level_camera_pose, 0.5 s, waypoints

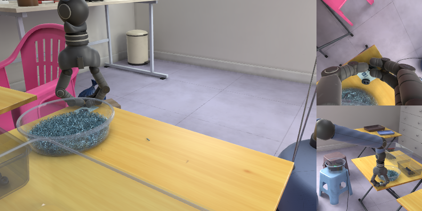R -218 324 743, 0 100 0, 95 0 31, 2, tips 0 -14 159, 15 10 159, -15 12 160. Camera 877, 0 40 91, 100 1 0
R446581436500600500595500531002t500500500i500500500m500500500

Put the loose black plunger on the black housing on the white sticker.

R445581440500600500600500497000t500501499i500501500m500498499
